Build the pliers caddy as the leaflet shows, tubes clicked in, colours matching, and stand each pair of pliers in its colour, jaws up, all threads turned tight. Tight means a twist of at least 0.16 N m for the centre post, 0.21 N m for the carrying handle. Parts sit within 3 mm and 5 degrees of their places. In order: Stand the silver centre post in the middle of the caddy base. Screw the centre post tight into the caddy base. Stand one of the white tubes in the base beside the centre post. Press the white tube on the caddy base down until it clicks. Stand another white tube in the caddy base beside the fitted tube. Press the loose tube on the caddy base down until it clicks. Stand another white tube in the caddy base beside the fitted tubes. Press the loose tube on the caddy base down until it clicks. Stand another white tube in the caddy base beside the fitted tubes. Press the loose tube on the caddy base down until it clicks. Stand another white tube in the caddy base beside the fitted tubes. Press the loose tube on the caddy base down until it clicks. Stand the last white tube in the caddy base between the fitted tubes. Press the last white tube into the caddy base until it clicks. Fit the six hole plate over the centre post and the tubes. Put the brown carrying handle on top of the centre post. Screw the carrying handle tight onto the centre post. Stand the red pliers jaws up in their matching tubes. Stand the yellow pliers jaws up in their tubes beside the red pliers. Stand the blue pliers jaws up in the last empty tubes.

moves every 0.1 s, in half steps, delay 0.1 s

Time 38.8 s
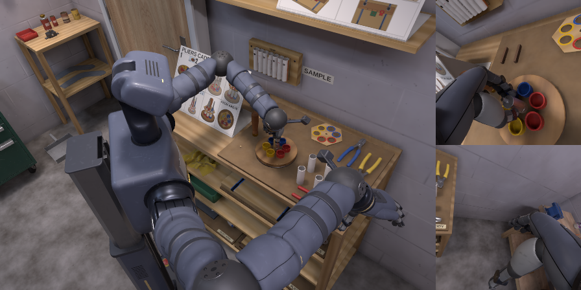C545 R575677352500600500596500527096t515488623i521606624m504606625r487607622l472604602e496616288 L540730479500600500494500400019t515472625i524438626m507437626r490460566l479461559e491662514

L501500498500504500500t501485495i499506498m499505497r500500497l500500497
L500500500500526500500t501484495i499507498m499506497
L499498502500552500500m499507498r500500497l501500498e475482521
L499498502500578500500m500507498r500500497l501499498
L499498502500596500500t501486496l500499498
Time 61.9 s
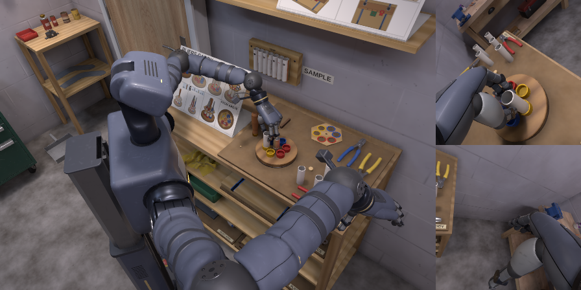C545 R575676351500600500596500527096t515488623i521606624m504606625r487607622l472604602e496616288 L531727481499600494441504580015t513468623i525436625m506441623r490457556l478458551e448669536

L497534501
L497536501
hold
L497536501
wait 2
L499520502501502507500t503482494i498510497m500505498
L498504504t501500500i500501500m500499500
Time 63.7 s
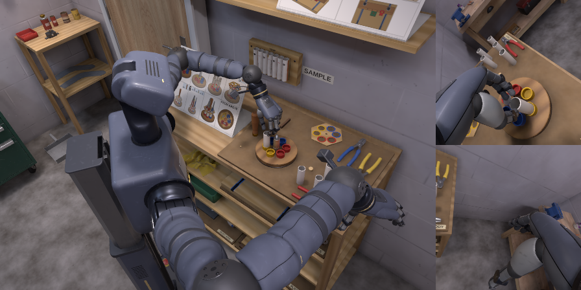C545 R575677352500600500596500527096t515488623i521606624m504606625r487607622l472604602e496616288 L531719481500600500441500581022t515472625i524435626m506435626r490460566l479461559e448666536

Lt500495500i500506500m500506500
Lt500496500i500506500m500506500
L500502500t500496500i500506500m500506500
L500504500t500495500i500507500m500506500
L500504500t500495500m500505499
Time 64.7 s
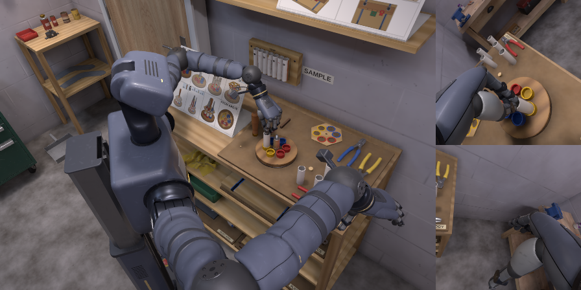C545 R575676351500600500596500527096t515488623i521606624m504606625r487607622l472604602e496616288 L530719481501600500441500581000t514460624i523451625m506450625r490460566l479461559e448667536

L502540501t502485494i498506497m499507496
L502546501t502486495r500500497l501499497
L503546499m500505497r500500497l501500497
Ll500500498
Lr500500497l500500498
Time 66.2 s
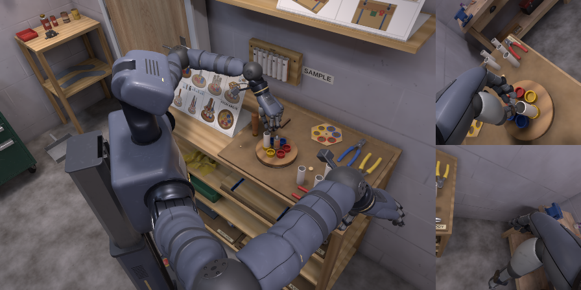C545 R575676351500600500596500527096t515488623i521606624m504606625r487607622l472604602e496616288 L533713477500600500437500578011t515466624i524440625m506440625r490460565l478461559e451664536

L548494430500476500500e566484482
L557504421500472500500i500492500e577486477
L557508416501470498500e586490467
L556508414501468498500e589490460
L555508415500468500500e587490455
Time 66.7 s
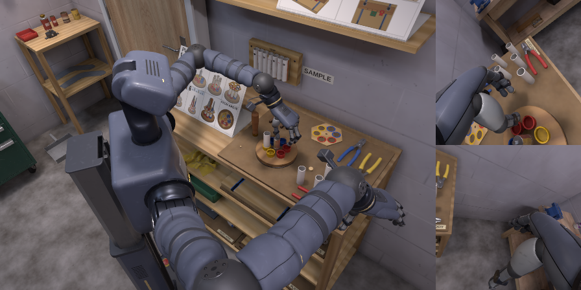C545 R575676352500600500596500527096t515488623i521606624m504606625r487607622l472604602e496616288 L547713456500600500420500559038t515480624i524427625m506427625r490460566l478461559e472661528

L555510420498470499500e584494449
L547522432498476499500
L536536446500480500500
L519542469501488498500
L508540488501494498500
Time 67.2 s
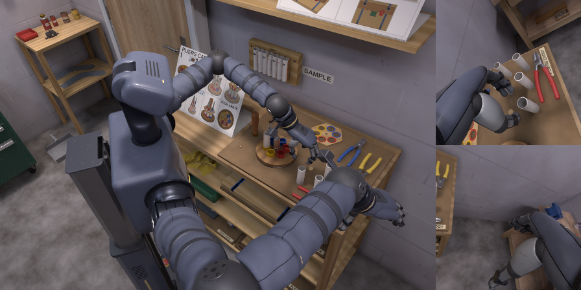C545 R575677351500600500596500527096t515488623i521606624m504606625r487607622l472604602e495616288 L558720440500600500409500542038t515480624i524427625m506427625r490460566l478461559e489663516

L501526498
hold
hold
hold
L500516500
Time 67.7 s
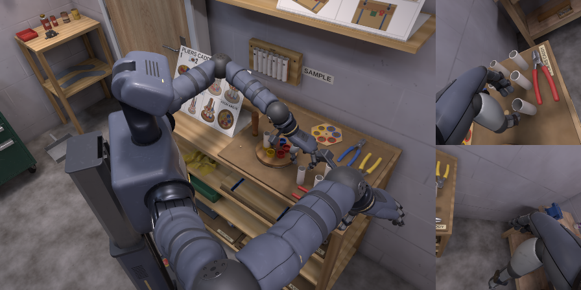C545 R575677351500600500596500527096t515488623i521606624m504606625r487607622l472604602e495616288 L558724439500600500409500541038t515480624i524427625m506427625r490460566l478461559e490665515

L501532498t500496500i500503500m500504500
L501538498t500489500i500511500m500511500
L501532498t501491499i499503500m500503499r500500499
L500520500t500499500i500501500m500502500r500499500
Lt500501500i500504500m500504500
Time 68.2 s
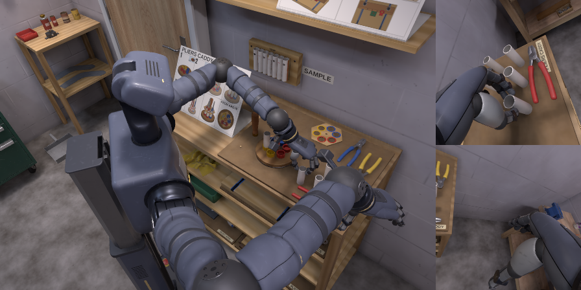C545 R575677352500600500596500527096t515488623i521606624m504606625r487607622l472604602e495616288 L558731439500600500409500541024t515472624i524432625m506432625r490460566l478461559e490669514

L499502502t501489497i499508498m500507498r500500499l501500499
Lt503474491i498514496m499512495r500500497l501500497
Lt500498500i500501500m500501500r499500500l500500501
Lt501487496i499508498m500507498r500500499l500500499
Lt503473490i498515495m500514495r500500497l500499498
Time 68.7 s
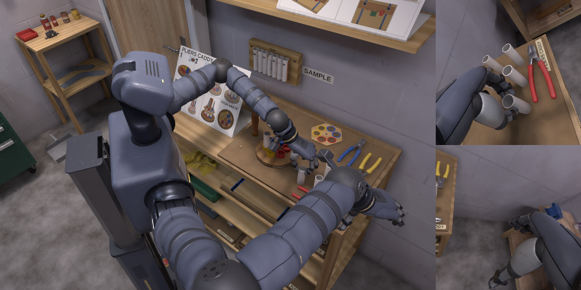C545 R575677352500600500596500527096t515488623i521606624m504606625r487607622l472604602e495616288 L558731439500600500409500541019t515471624i524436625m506436625r490460565l479461558e490670515

Lt504467485i497518493m499517492r500500497
Lt504466485i497518493m499517492r500500497l501499498
Lm499517492r500500497l500499498
Ll500500498
Lt503469487i498517494m500516493r500500497l500500498
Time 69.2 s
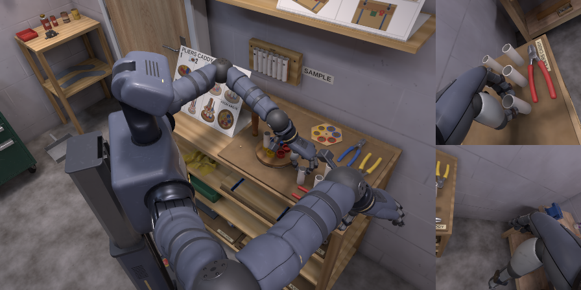C545 R575677352500600500596500527096t515488623i521606624m504606625r487607622l472604602e495616288 L558731439500600500409500541017t515469623i523437625m505437624r490460560l479459554e490670515

Lt502471488i498516494m500515493r500499497l500499498
Lt502473489i498515495m500514494l500499498
Lt502475491i498514496m500513495l500499498
Lt502477492i498513496m501512495r499499499
L500488500t501479492i498512496m500511495
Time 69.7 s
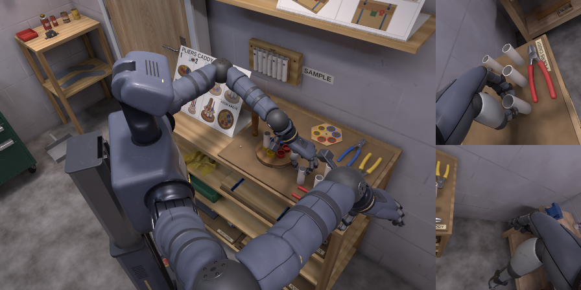C545 R575677352500600500596500527096t515488623i521606624m504606625r487607622l472604602e495616288 L558731439500600500409500541017t515470624i524438625m506437625r490459557l478458551e490670515

L500466500t501480494i498510497m500510496r500499499e498474504
L497446505t501482495i498509497m500509497r500498499
L493432514
L484432534497500501500t502482494
L474438561t502484495i498508498m499508497
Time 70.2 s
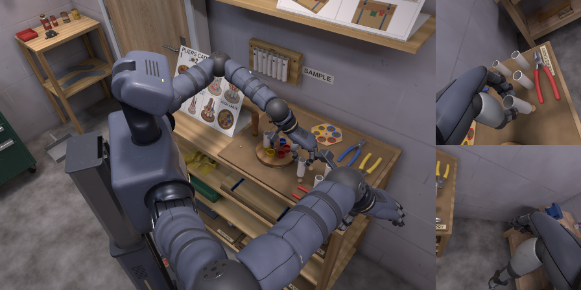C545 R575677351500600500596500527096t515488623i521606624m504606625r487607622l472604602e496616288 L557718443500600500409500541018t514471624i524438625m507437625r490457556l478458551e486662518

L464446581
L461452592497500501500i498508497m499509496e416480551
L459458593i498509497m500509496e412482547
L459458593497500501500
L460458594t502481494i499510497m500509496
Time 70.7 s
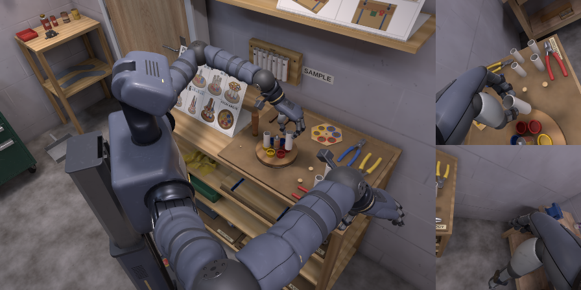C545 R575677352500600500596500527096t515488623i521606624m504606625r487607622l472604602e495616288 L547705467500600497409501541018t515471624i523437625m506437625r490457556l478458551e464658531

L460460594497500501500t502480493m500510496
L462472586
L467494575
L477528553
L489562528500500500500
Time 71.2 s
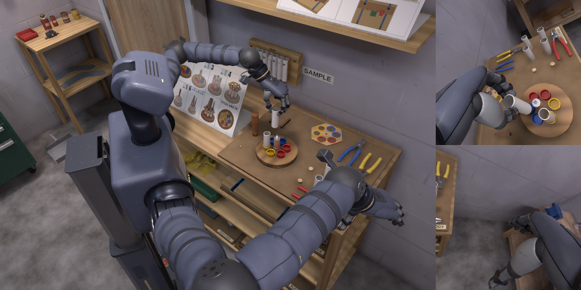C545 R575676352500600500596500527096t515488623i521606624m504606625r487607622l472604602e495616288 L538701488500600496409502541018t515470624i524437625m506437625r490457556l478458551e446660537

L496576509t501481494e490518502
L499568502e498510499
L500554500
L501542498
L500530500
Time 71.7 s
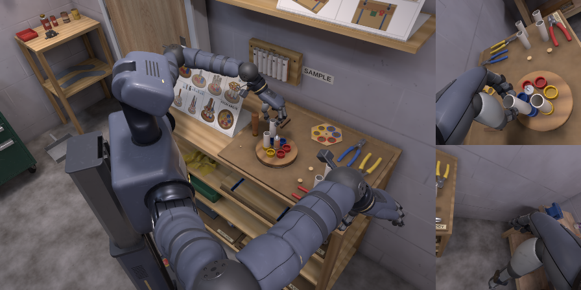C545 R575677352500600500596500527096t515488623i521606624m504606625r487607622l472604602e495616288 L537718489500600496409502541018t515470624i524438625m506437625r490457556l478458551e445664537

L500514500t502482494m499509496
hold
hold
hold
hold
L500500496503500499500
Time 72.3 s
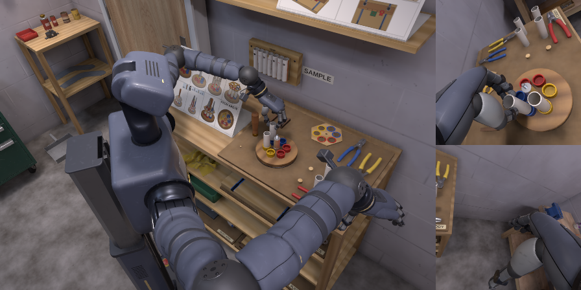C545 R575677352500600500596500527096t515488623i521606624m504606625r487607622l472604602e495616288 L537720489500600496409502541018t515470624i524438625m506437625r490457556l478458551e445664537

L500502491504500497500
L499504493
L497506496
L498510499
L499514502
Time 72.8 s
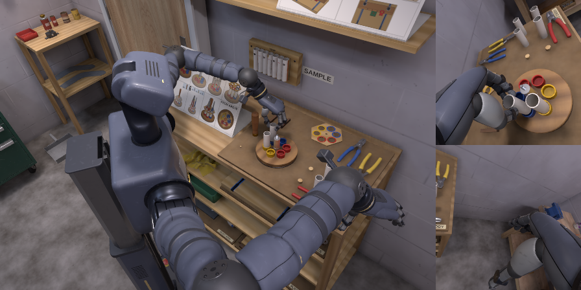C545 R575677352500600500596500527096t515488623i521606624m504606625r487607622l472604602e495616288 L537721488501600497409502541018t515470624i524438625m506437625r490457556l478458551e445665537

L499516502
L500514500
L501508498
hold
hold
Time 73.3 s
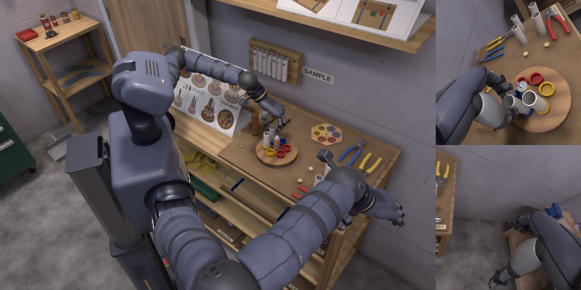C545 R575677352500600500596500527096t515488623i521606624m504606625r487607622l472604602e495616288 L537724488501600497409502541018t515470624i524438625m506437625r490457556l478458551e445666537

Lt501486496i498508498m500507498
Lt500495499i499503499m500502499
Lt500501500i500499500m500499500
Lt500502500i500498500m500498500
Lt500503500i500497500m500497500
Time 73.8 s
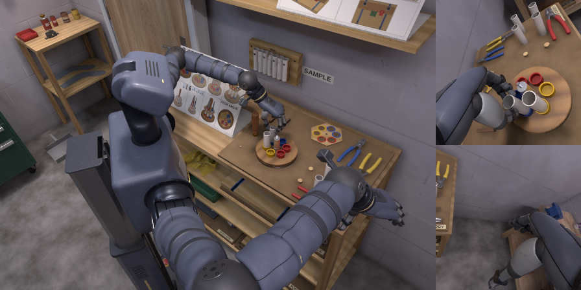C545 R575677352500600500596500527096t515488623i521606624m504606625r487607622l472604602e495616288 L537724488501600497409502541022t514473624i524435626m506435625r490457556l478458551e445666537

Lt500503500i500496500m500496500
Li500496500
Lr500500503l500501501
Lm500499500r500501504l501502505
L500490500502500501500m501499500r500503507l500502504
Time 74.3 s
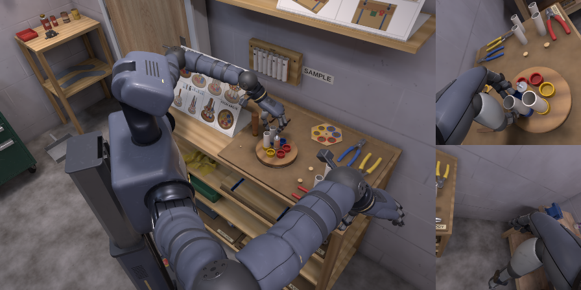C545 R575677352500600500596500527096t515488623i521606624m504606625r487607622l472604602e495616288 L537724488501600497409502541029t514475624i524431626m506432625r490457558l478459553e445666537

L500482500504500502500r500502504l501501506
L500478500r500500502
L500480500502500501500t501496500i500505500m500504500r500501504l501501504
L500486500i500506500m500505500
L500492500t500496500i500506500m500505500
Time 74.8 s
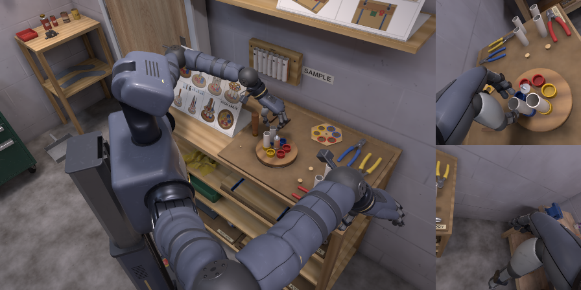C545 R575677352500600500596500527096t515488623i521606624m504606625r487607622l472604602e495616288 L537719488500600500409501541023t515473624i524435626m506434625r490460565l479461559e446664537

Lt500497500i500506500m500505500
Lt500497500i500506500m500505500
Lt500497501i500506500m500505500
Lt500497501i500506500m500505500
L500502500t500496500i500506500m500505500
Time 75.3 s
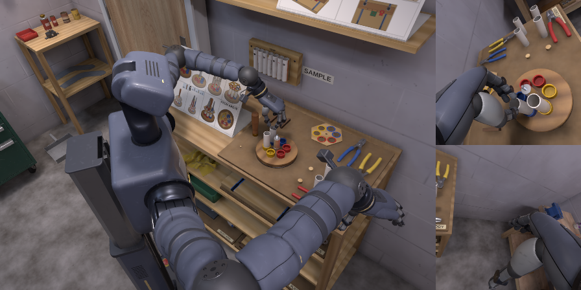C545 R575677352500600500596500527096t515488623i521606624m504606625r487607622l472604602e495616288 L537719488500600500409501541011t515468625i524444626m506442625r490460566l479461560e446664537

Lt500494500i499506500m500505500
L500504500t500493500m500506500
L500506500t500494500
L500512500t500494499
L500518500t500495498i500504499m500501499
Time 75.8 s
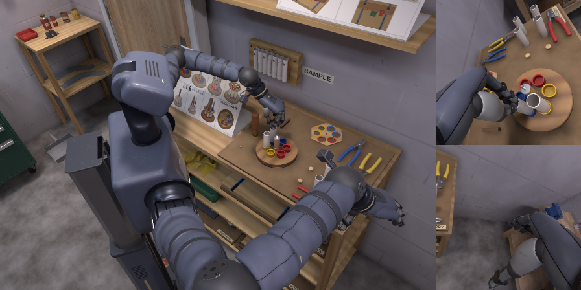C545 R575677351500600500596500527096t515488623i521606624m504606625r487607622l472604602e495616288 L538719488501600500409501541000t515461625i523450626m506449626r490460566l479461560e446665537

L500524500t501492497i499506498m499502498r500499498l500499498
L499530502m499503498r500500497l500500497
L499538502t502491497r500500497
L501544503t503491497i499504498m500503498r500500497l501500497
Lt503488496i499504498m500503498r500500497
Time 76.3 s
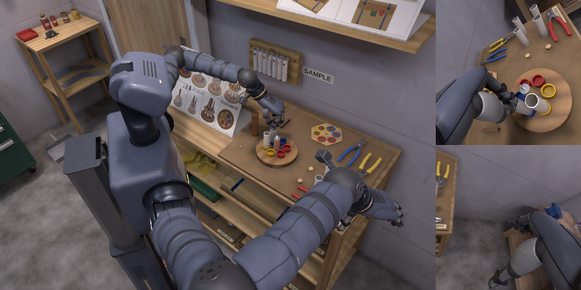C545 R574676351500600500596499527096t515488623i521606624m504606625r487607622l472604602e496616288 L537720488502600500409502540000t513462624i523454624m506451624r490460562l479461556e446665537

hold
Lt503485495i498504498m500503499r500500497l500499498
L501542503500502504500
hold
Lt504484495i499505499r500499498l500499498
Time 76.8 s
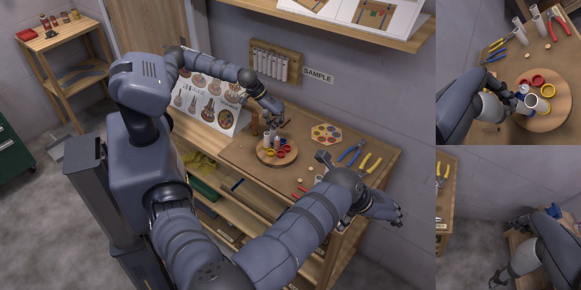C545 R574676351500600500596500527096t515488623i521606624m504606625r487607622l472604602e496616288 L537720487502600500409502541000t512462624i522454624m506452624r490460559l479460554e446665537

L502530505
L502518505
L503506504t503490497i499500500m500499500r500500501l501501501
L503490499t502500499i501491501m500492501r500501502l501502503
L507470494t501506500i501485501m500487501r500500505l500501506
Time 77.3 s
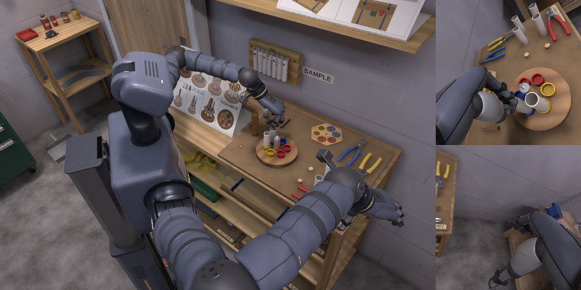C545 R575677352500600500596500527096t515488623i521606624m504606625r487607622l472604602e495617288 L538719488500600500409500541000t514460623i523449625m506447624r490460559l479461554e446665537

L513454486500498500500t501503500i501492500m500494501r500500505l500501504e517480497
L530460468500496500500t500510501i500488501m500490501r500500503e541480493
L550478450500494500500t500516501i500484501m500485501r500500502l500500502e569484484
L565496436500494500500i500486500r500500502e586490476
L576504427500492500500t500509500m500492500e598492466
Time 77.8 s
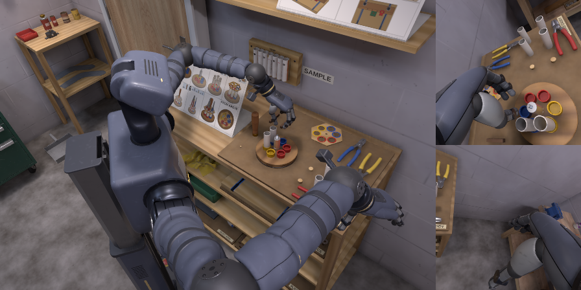C545 R575677352500600500596500527096t515488623i521606624m504606625r487607622l472604602e495616288 L547712478500600500407500538033t515477625i524429626m506429626r491460564l478461559e460661533

L578506424500492500500r500500502
L576506423500492500500i500499500
L575506425501492498500
L575508425501492498500
L575508425499492497500e582496433
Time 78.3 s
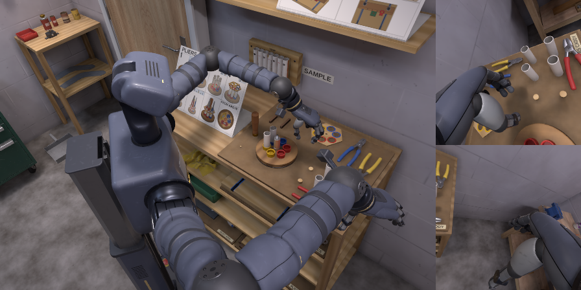C545 R575676352500600500596500527096t515488623i521606624m504606625r487607622l472604602e495616288 L568714457499600500405499530038t515480624i524427625m506427625r491460566l478461559e486661519

L574510427499492497500
L565518438501492498500
L548532450500494500500
L529540472
L512542488
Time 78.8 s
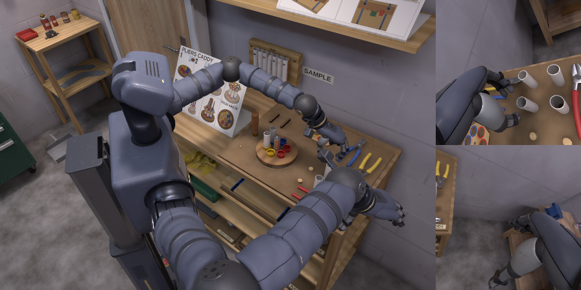C545 R575677351500600500596500527096t515488623i521606624m504606625r487607622l472604602e495616288 L583721441499600500403499525038t515480624i524427625m506427625r491460566l478461559e501664503

L503526499
hold
hold
hold
L502516501501498498500
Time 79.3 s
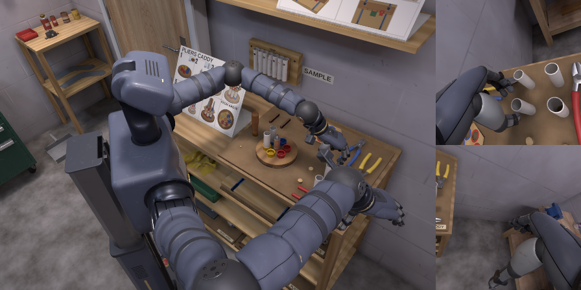C545 R575677351500600500596500527096t515488623i521606624m504606625r487607622l472604602e495616288 L583723441500600500403500525038t515480624i524427625m506427625r491460566l478461559e501666502

L504532502t500495500i500504500m500505500
L504538502t500489500i500511500m500511500
L502534501t501490498i499504499m500504498r500500499
L501520498t500498500i500502500m500503500r499500500
Lt501496499i500503499m500503499
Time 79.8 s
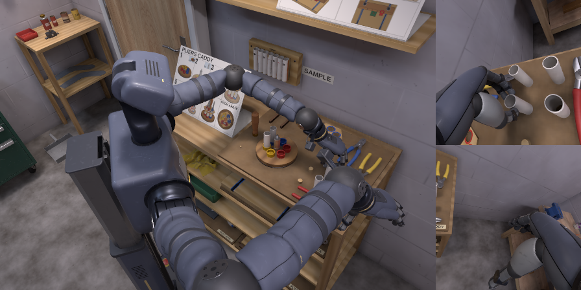C545 R575677352500600500596500527096t515488623i521606624m504606625r487607622l472604602e496616288 L584731441500600500403500524023t515471624i523433625m506434624r490460565l478461559e501670501

L498502499t502482495i499511498m500510497r500500498l501500499
Lt504469487i498517495m499516493r500500497l501500497
L499500502t504469487i498517495
Lt503477492i498514496m500510497r500500497l501500497
Lt502478492r500500497
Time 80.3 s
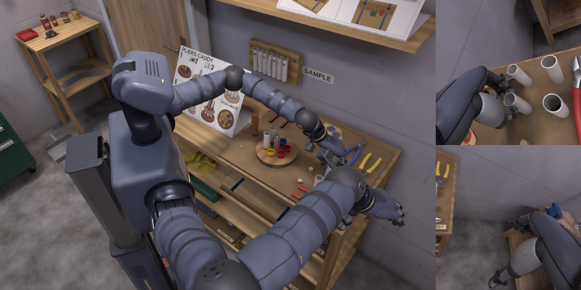C545 R575677352500600500596500527096t515488623i521606624m504606625r487607622l472604602e496616288 L584731441501600500403501524016t515468623i525435625m506438624r490460562l479461556e501670501

Lt502479492l500499498
L500496500t502482494i497512496m500507497r500500497l500500498e504488497
L500478500t502484494m500506497l500500498e503480499
L498456499t502485495i498511497m500505498r500499497l500499498
L489440506i498510497
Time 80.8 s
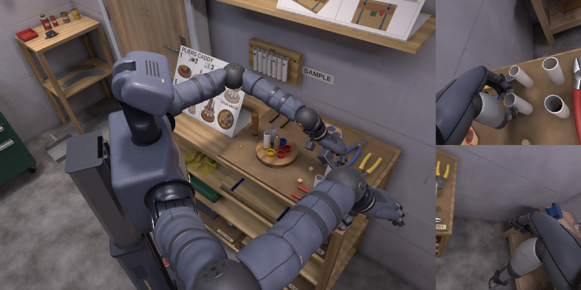C545 R575677352500600500596500527096t515488623i521606624m504606625r487607622l472604602e495616288 L584727441500600500403500524017t515469623i524435625m506438624r490460558l479460553e501667502

L476436513t502483495i498511497m500506498l500499499
L454446527r500499499l500499499
L433460539t502482494
L420472549497500501500t502481494i498512496m500507497r500499499e436478565
L411478553t502479492i498513495m499508496r499499499
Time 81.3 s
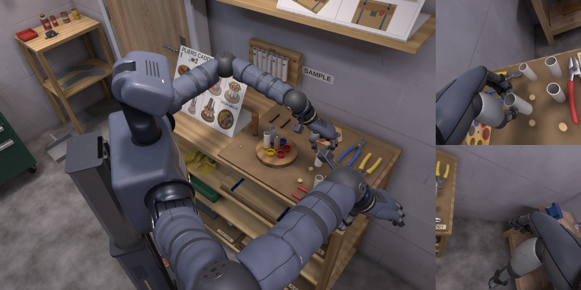C545 R575677352500600500596500527096t515488623i521606624m504606625r487607622l472604602e495616288 L570714449501600500403501524017t515469624i524435625m506438625r490458557l478458551e491660514

L407482553497500501500t503477491i498515495m499509495
L407482552t503475490i498515495m500510495r500499499
L409484552t504472488i497517494m500511495
L409486552497500501500t504471488i497518494m500512495
L414494550
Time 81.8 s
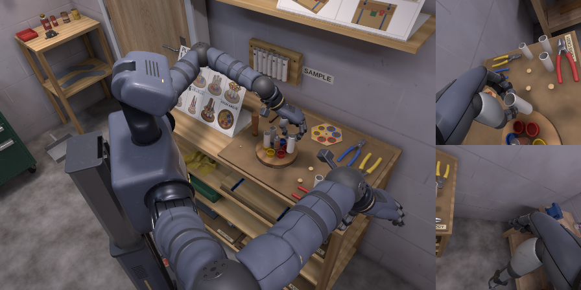C545 R575677352500600500596500527096t515488623i521606624m504606625r487607622l472604602e495616288 L546709464501600498403502524016t515468623i524435625m506438624r490457556l478458551e467659530

L424504544t503473489i497517494m500511495
L448526531t503475490i497516495m500510496
L470542517t503479493i497514496m500508497e464510510
L488546507t502484495i498512497m500506498
L499536502t502487496i498510497m500504498
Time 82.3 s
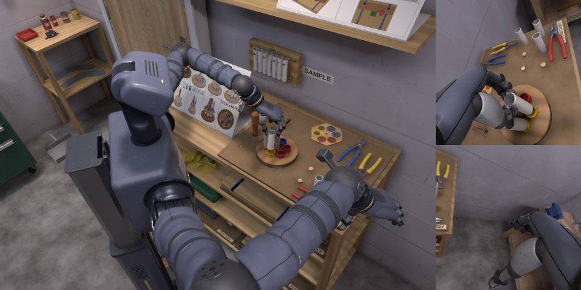C545 R575677352500600500596500527096t515488623i521606624m504606625r487607622l472604602e495617288 L534716471501600497403502524017t515469624i524435626m506438625r490457556l478458551e452662535

L500522500t502488496
Li498509497m500503498
Lt502486496i498510497m500504498
L500500500t502483495i498511497m500505498
L500500500498500499500t502479493i498513496m499507497
L501502503497500496500
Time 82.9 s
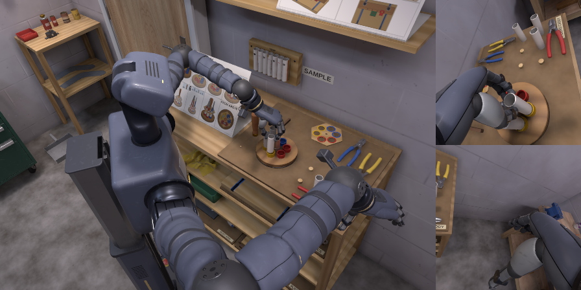C545 R575677352500600500596500527096t515488623i521606624m504606625r487607622l472604602e495617288 L534719471501600497403502524018t515469624i524435625m506438624r490457556l478458551e452663535

L499504506494500493500
L497506505t503481493
L499508502
L500512500
L501516498
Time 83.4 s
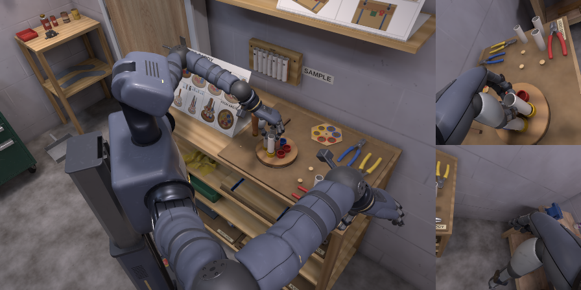C545 R575677352500600500596500527096t515488623i521606624m504606625r487607622l472604602e495617288 L534721472504600494403505524017t514468623i524434625m505438624r490457556l478458551e450665536

L500516500
L500514500
hold
L500502500
hold
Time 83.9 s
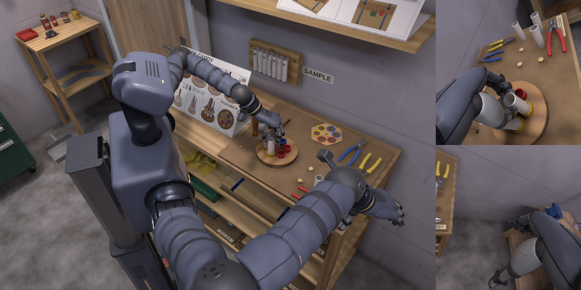C545 R575677352500600500596500527096t515488623i521606624m504606625r487607622l472604602e495617288 L534724472504600494403505524017t514468623i524434625m505438624r490457556l478458551e450666536

hold
Lt501490497i499507498m500503499
Lt500500501i500501500m500501500
Lt500501500i500498500m500498500
Lt500502500i500497500m500497500
Lt500502499i500496500m500496500
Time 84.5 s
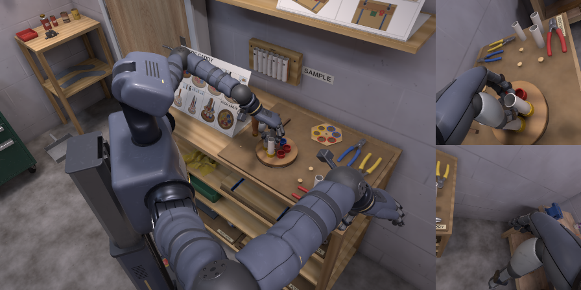C545 R575677352500600500596500527096t515488623i521606624m504606625r487607622l472604602e495617288 L534724472504600494403505524022t514471624i524432626m505436624r490457556l478458551e450666536

hold
Lt500502500i500499500m500498500r500501502l500501501
Lt501503501i500501500m501498501r500502506l500501504
L501494498502500501500m501498501r500501504l500501503
L502486496505500503500r500501503l501501505
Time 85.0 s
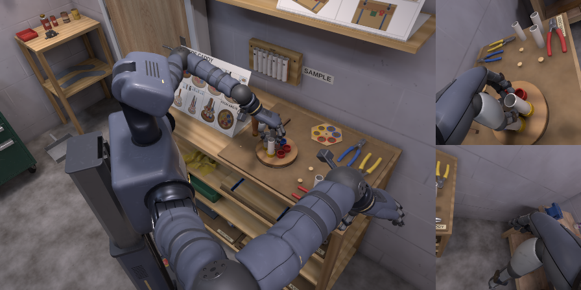C545 R575677352500600500596500527096t515488623i521606624m504606625r487607622l472604602e495617288 L534724472504600495403505524028t515475624i524431626m506432625r490459560l478460554e450666536

L501480494506500505500m500499500r500501505l500500503
L501478494506500505500m500499500l500500503
L500482496506500505500t500495500i500506500m500505500r500500504l501501503
L501490498m500505500
Lt500495500i500506500m500505500
